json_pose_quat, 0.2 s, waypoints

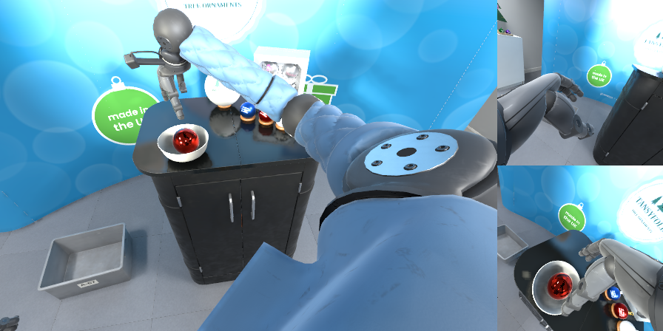R 581 -418 1136, -5 2 -100, 88 -47 -5, 96, tips 17 -13 122, 29 106 123, 6 107 125, -13 40 67. L 500 112 896, 10 -80 -59, -99 -1 -16, 62, tips 17 -7 123, 27 -86 125, 6 -86 125, -16 -87 121. Head -54 44. Camera 80 -67 1473, 42 -58 -70, -81 -59 0
{"right": {"position": [0.581, -0.418, 1.136], "rotation": [0.022, -0.856, -0.516, 0.014], "gripper": 0.096, "thumb": [0.017, -0.013, 0.122], "index": [0.029, 0.106, 0.123], "middle": [0.006, 0.107, 0.125], "ring": [-0.013, 0.040, 0.067]}, "left": {"position": [0.500, 0.112, 0.896], "rotation": [0.265, 0.610, -0.650, 0.368], "gripper": 0.062, "thumb": [0.017, -0.007, 0.123], "index": [0.027, -0.086, 0.125], "middle": [0.006, -0.086, 0.125], "ring": [-0.016, -0.087, 0.121]}, "head": [-0.937, 0.767]}

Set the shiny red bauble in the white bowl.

{"right": {"position": [0.590, -0.446, 1.141], "thumb": [0.017, -0.012, 0.122], "ring": [-0.013, 0.040, 0.066]}, "left": {"thumb": [0.017, -0.008, 0.124], "middle": [0.006, -0.087, 0.124], "ring": [-0.016, -0.086, 0.121]}}
